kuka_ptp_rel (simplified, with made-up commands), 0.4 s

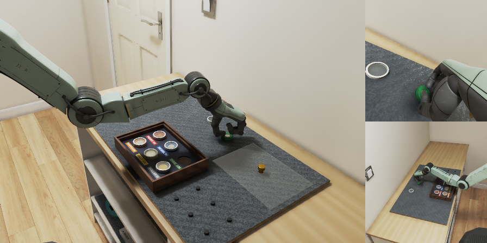R joints 26 34 68 -3 -62 4, 743 -311 25, 4 -2 -100, 87 -50 4, 8, tips 22 37 128, 24 76 130, 8 52 87, -14 48 79. Torso joints 620. Base. Camera -34 -903 674, 58 62 -52, 74 -67 1

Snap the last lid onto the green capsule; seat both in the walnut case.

PTP_REL {A1 -2.51, A2 0.39, A3 1.59, A4 -1.59, A5 -2.63, A6 2.58}
GRIP(9.8)
SET_thumb({thumb_x -0.1, thumb_y -2.1, thumb_z 0.0})
SET_index({index_x 0.1, index_y 2.2, index_z 0.1})
